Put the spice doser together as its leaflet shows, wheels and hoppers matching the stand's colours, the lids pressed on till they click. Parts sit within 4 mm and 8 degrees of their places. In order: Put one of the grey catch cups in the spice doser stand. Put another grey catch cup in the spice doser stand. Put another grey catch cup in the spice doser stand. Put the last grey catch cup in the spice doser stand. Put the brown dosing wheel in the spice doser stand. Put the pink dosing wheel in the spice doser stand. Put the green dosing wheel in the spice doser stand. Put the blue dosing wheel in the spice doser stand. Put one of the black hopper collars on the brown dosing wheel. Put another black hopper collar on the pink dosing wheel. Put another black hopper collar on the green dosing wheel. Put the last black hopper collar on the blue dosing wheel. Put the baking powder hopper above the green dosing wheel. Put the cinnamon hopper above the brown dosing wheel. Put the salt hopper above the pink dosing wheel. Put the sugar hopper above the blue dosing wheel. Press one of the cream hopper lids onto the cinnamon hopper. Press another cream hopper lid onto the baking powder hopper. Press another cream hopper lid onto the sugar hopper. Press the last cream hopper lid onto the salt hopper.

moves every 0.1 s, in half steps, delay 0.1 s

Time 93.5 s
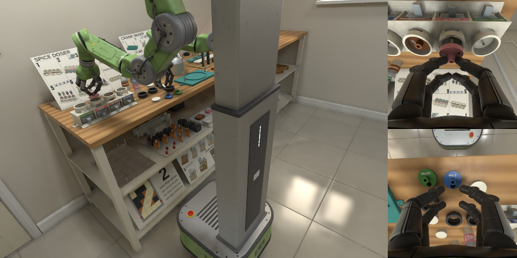C532 R454605534500600500433500426027t518479647i518522647m482521647r482478646e527549508 L373588496464588531432498426010t519511647i518485647m482492645r482508645e460553439

R503526493500498500500 L500512500t500497499m500497501r500503501
R501534495 L500514500501498502500t500494498i500509497m500503499r500497499
R501536497 L498510501503500505500t500492496i500513495m500507497r500493497
R502530499 L500506500509500511500t500492497i500512496m500507498
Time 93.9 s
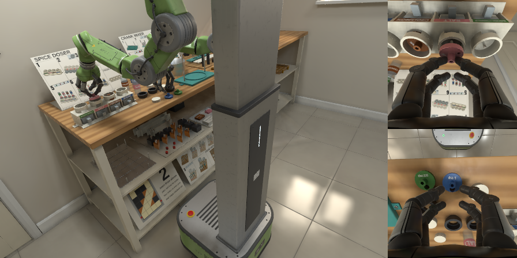C532 R455610533500600500433500425027t518479647i518522647m482521647r482478646e527551508 L373590496464588531433498426010t519511647i518484647m482489645r482511646e461554439

R503520498 L505504497517500518500t500493497i500510496m500503499r500497499
R502510499 L510504494523500523500t500494498i500509497m500501500r500499500
R502502499 L513504490522500524500i500508497m500499500r500500501
L511506491517500520500t500495498r500501500
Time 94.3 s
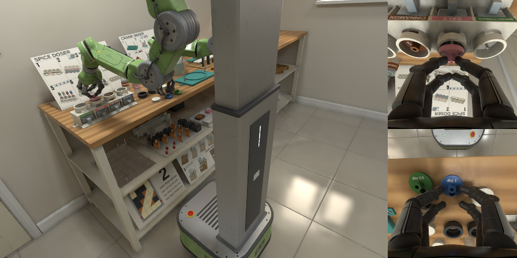C532 R454615533500600500433500425027t518479647i518522647m482521647r482478646e527552508 L373592496455580540433499426009t519510647i518485647m482493644r482507644e468557435

L509508492510500513500i500506498m500498501r500502501
L506514494506500506500t500496499i500505499m500498501
L503520498m500498501r500502501
L502514499m500498501r500502501
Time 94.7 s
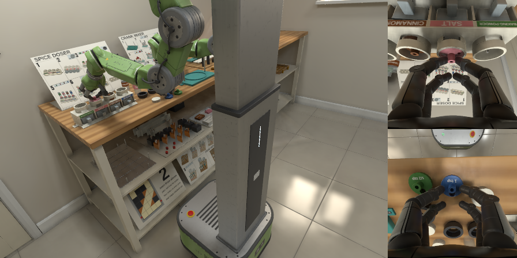C532 R455615533500600500433500425027t518479647i518522647m482521647r482478646e527552508 L374593495448572546433498426010t519511647i518485647m482492645r482509645e475559431

Lt500497499i500505499m500498501
Li500503499m500498501r500502501
Lr500502500
Rt500504500i500496500m500497500r500502500 Lt500498499i500502499
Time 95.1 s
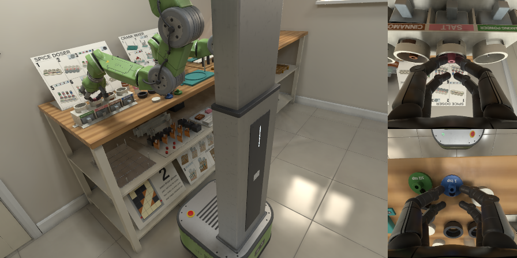C532 R454615533500600500433500425027t518479647i518522647m482521647r482478646e527552508 L374595494447571547433499426010t519511648i518485647m482490646r482511646e475559431

Rt500506500i500494500m500495500r500508500 Lt500499500i500501500r500499500
Rt500506500m500495500r500510500 Lt500501500i500499500r500499500
Rt500506500i500494500m500494500r500505500 Lt500501500i500498500m500499500r500501500
Rt500505500i500494500m500494500r500505500 Lt500502500i500497500m500498500r500502500
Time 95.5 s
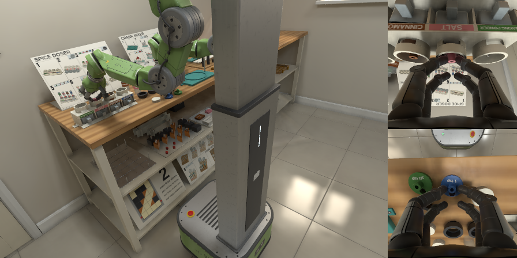C532 R454615533500600500433500425017t518484647i518517647m482518647r482484647e527552508 L374595494447571547433499426011t519512648i518485647m482489646r482511646e475559431

Rt500502499i500497499m500497499r500502499 Lt500502500i500496501m500497500r500503500
Rt500505497i500492496m500494497r500508497 Lt500507499i500492500m500494500r500506500
Rt500509496i500487494m500489495r500512495 Lt500508499m500495500r500505500
Rt500511496i500485494m500488495r500513495 Lt500508499i500491500
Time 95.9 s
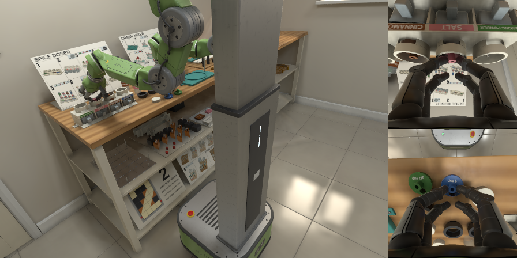C532 R454615533500600500433500425012t518486647i518514647m482512646r482489646e527552508 L374595495447571547433499426013t519514647i518485646m482486646r482514646e475559431

Li500491501
R502496499t500511496i500485494 L503500498i500491502r500501501
R503478501 L504484500t500504501i500495502
R504454502t500507497i500489496m500497499r500503499 L514466503t500501501i500500501m500504499r500497499
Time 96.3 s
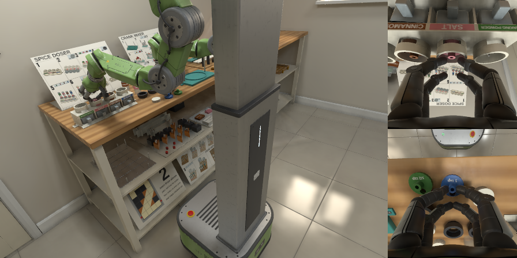C532 R455614533500600500433500425010t518488647i518514646m482507644r482495644e528552508 L374595495447571547433499426018t519517645i518482645m482483646r482518646e475559431

R504424507t500504498i500493498m500501500r500499500 L536452518497500499500t500495499i500509498m500509497r500490497
R511404514t500505498m500499500 L565454531495500496500t500490497i500515495m500514495r500485494
R521390532501500502500t500507497i500491496m500498499r500502499 L588462545494500494500t500491497i500513495
R531388549501500502500t500508497i500489496m500496499r500504499 L604476552492500491500t500504502i500495502m500492503r500508503
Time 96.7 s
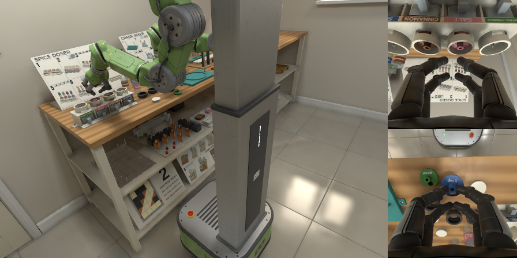C532 R455601535500600500433500425011t518487647i518514647m482508644r482494644e528548508 L381587498448573545433498426011t519514645i518487644m482490644r482510644e477557429

R543394568504502502500t500509497i500487495m500495498r500506498 L609488558491500489500
R551408581504502502500t500510496i500486495m500493497r500507497 L612496559490500487500
R559428595505500504500t500510495i500485493m500492496r500508496e508474514 L609500558490500487500
R563442605508500505500e504490519 L611504557489500486500
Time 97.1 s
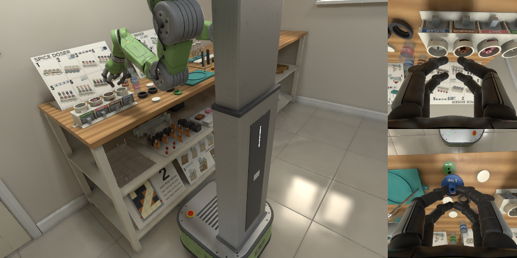C532 R463580547496600502433499426010t518488647i518514646m482507644r482495644e530539510 L402584509453578540433498426017t519517646i518484646m482484646r482516646e478555426

R566456610509502507500t500510496i500485494e502502522 L609506558488500484500m500499500
R569466612509502507500 L610510560488500484500
R573476615510502508500 L612512559489500486500
R573482615511502507500 L611514557491502485500
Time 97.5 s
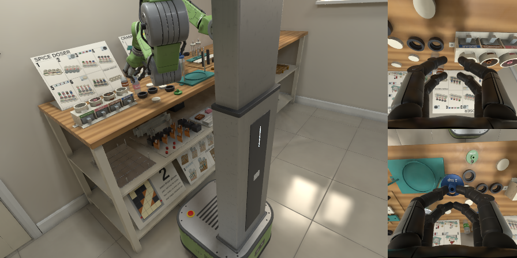C532 R475570569491599506433499426009t518488646i518513646m482507644r482495644e530538514 L424586521460585533434498425019t519518647i518482646m482482646r482518647e474552430

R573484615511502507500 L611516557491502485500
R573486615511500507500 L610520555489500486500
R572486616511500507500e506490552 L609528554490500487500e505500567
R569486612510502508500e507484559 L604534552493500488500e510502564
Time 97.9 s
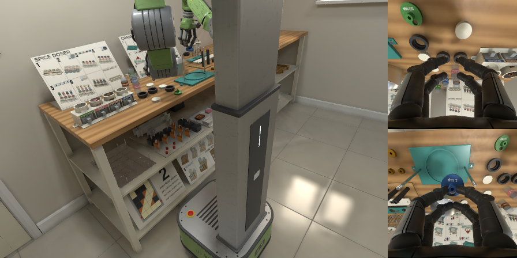C532 R489567593485598512432499427009t518488646i518513646m482507644r482495644e531538523 L447589532468591527434499425019t519518647i518482646m482482646r482518647e473550440

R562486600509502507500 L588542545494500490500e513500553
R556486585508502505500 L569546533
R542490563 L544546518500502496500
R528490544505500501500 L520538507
